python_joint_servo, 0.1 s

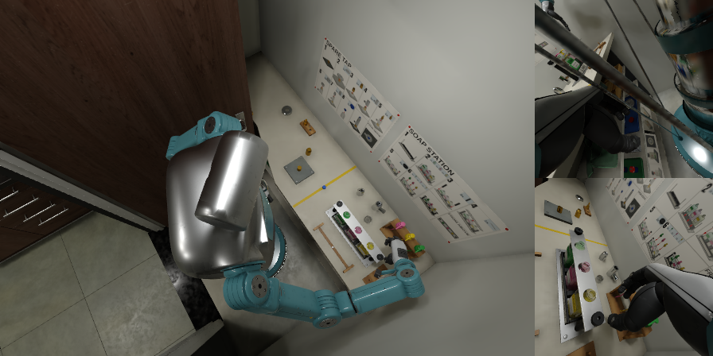R joints 44 22 -20 68 61 -79 -52, 557 -210 1043, 2 3 -100, 47 88 4, 42, tips 15 18 124, 24 75 125, 7 75 125. L joints -46 15 -11 110 38 -29 -53, 121 159 811, 3 -3 -100, -72 69 -4, 42, tips 15 -18 124, 24 -75 125, 7 -76 125. Torso joints 481. Base. Camera 102 -235 2169, 4 34 -94, 98 -18 -2
right.servo_j([0.775, 0.386, -0.355, 1.180, 1.072, -1.386, -0.911])
right.gripper.move(0.042)
right.move_thumb(0.015, 0.018, 0.124)
right.move_index(0.024, 0.075, 0.125)
right.move_middle(0.007, 0.075, 0.125)
left.servo_j([-0.806, 0.257, -0.184, 1.920, 0.659, -0.512, -0.931])
left.gripper.move(0.042)
left.move_thumb(0.015, -0.018, 0.124)
left.move_index(0.024, -0.075, 0.125)
left.move_middle(0.007, -0.076, 0.125)
torso.move(0.481)
base.move(0.000, 0.000, 0.000)

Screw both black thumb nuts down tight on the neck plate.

right.servo_j([0.809, 0.389, -0.369, 1.078, 1.150, -1.443, -1.105])
right.gripper.move(0.035)
right.move_thumb(0.015, 0.022, 0.124)
right.move_index(0.024, 0.071, 0.125)
right.move_middle(0.007, 0.071, 0.125)
left.servo_j([-0.736, 0.243, -0.210, 2.040, 0.570, -0.722, -0.886])
left.gripper.move(0.035)
left.move_thumb(0.015, -0.022, 0.124)
left.move_index(0.024, -0.072, 0.125)
left.move_middle(0.006, -0.073, 0.125)
